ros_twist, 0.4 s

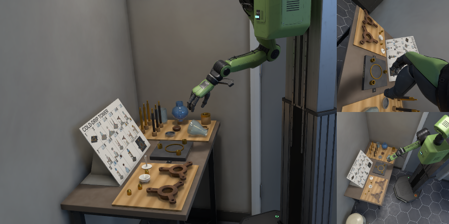R 324 -266 210, 20 -37 -91, 93 38 5, 58, tips 15 11 124, 24 83 125, 6 84 125, -10 40 66. Base. Camera 894 1344 780, -24 -92 -32, -96 28 -8

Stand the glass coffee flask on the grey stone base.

twist: {linear: {x: -0.110, y: -0.131, z: -0.170}, angular: {x: -0.36, y: -0.15, z: 0.55}}
gripper: {position: 0.058}
thumb: {thumb_x: 0.000, thumb_y: 0.000, thumb_z: 0.000}
index: {index_x: 0.000, index_y: 0.000, index_z: 0.000}
middle: {middle_x: 0.000, middle_y: 0.000, middle_z: 0.000}
ring: {ring_x: 0.000, ring_y: 0.000, ring_z: 0.000}
cmd_vel: {linear: {x: 0.000, y: 0.000}, angular: {z: 0.000}}
